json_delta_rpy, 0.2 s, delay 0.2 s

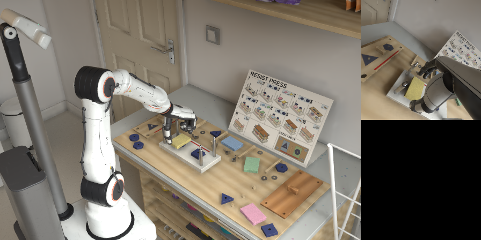R 531 243 85, 0 0 -100, 99 15 0, 90, tips 21 11 177, 34 122 178, 9 122 178, -14 57 90, -31 56 79. Base. Camera -289 -1033 1185, 45 69 -56, 82 -58 -5

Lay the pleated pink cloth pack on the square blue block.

{"arm": {"position": {"x": -0.1, "y": -1.2, "z": 1.1}, "grip": 0.64, "thumb": {"thumb_x": -0.1, "thumb_y": 1.9, "thumb_z": 0.0}, "index": {"index_x": 0.0, "index_y": -2.9, "index_z": 0.0}, "middle": {"middle_x": 0.0, "middle_y": -2.7, "middle_z": 0.0}, "little": {"little_x": 0.9, "little_y": -1.2, "little_z": 3.8}}}
